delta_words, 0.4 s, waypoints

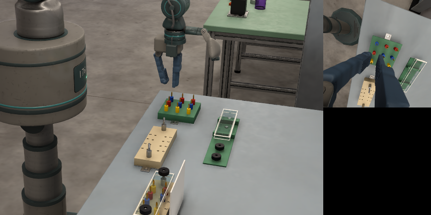R 55 648 1568, 1 100 -1, 97 -1 -25, 16. Camera 752, 1 43 91, 100 -3 0

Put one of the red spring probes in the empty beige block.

R left 7 down 65 near 3
